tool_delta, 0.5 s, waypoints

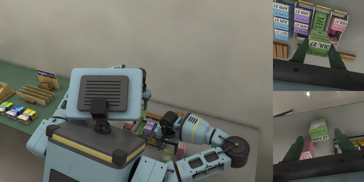R 113 987 788, 0 100 0, -93 0 38, 72. L -16 901 1036, 0 100 0, -90 0 43, 46. Base. Camera 1104, -3 61 80, 100 5 0

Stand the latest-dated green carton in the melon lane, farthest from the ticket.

R493500530500499501488 L500500565500500500497 B500500500
